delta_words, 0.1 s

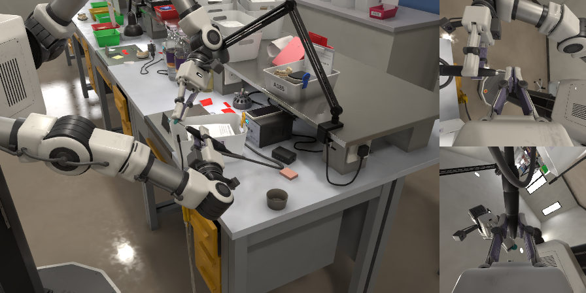R -56 506 888, -17 -19 97, -68 74 2, 20. L -103 443 880, -30 62 -73, -72 -64 -25, 1. Camera 738, -1 52 85, 100 1 0

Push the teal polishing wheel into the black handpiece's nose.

R up 1 tipaway 0 close 20 L right 2 down 1 close 1
